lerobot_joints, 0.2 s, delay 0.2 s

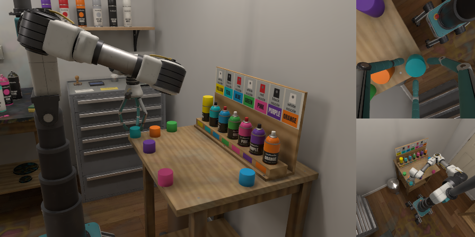R joints 70 20 -97 127 66 -91 -11, 352 60 897, 0 0 -100, -49 87 0, 61, tips 0 -37 200, 32 18 200, -32 18 199. Torso joints 440. Base. Camera 50 -1131 1364, 38 87 -33, 92 -40 1
{"j1.pos": 69.7, "j2.pos": 20.2, "j3.pos": -96.7, "j4.pos": 127.4, "j5.pos": 66.2, "j6.pos": -91.3, "j7.pos": -11.0, "grip.pos": 35, "thumb_x.pos": 0.0, "thumb_y.pos": -37.4, "thumb_z.pos": 199.5, "index_x.pos": 32.4, "index_y.pos": 18.4, "index_z.pos": 199.7, "middle_x.pos": -31.7, "middle_y.pos": 18.4, "middle_z.pos": 199.2, "t1.pos": 440.5, "forward.pos": 0.0, "left.pos": 0.0, "turn_left.pos": 0.0}

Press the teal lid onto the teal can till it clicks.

{"j1.pos": 68.2, "j2.pos": 20.1, "j3.pos": -98.2, "j4.pos": 126.2, "j5.pos": 63.8, "j6.pos": -90.2, "j7.pos": -11.5, "grip.pos": 35, "thumb_x.pos": 0.0, "thumb_y.pos": -37.3, "thumb_z.pos": 199.6, "index_x.pos": 32.4, "index_y.pos": 18.3, "index_z.pos": 199.8, "middle_x.pos": -31.3, "middle_y.pos": 18.9, "middle_z.pos": 199.2, "t1.pos": 440.5, "forward.pos": 0.0, "left.pos": 0.0, "turn_left.pos": 0.0}
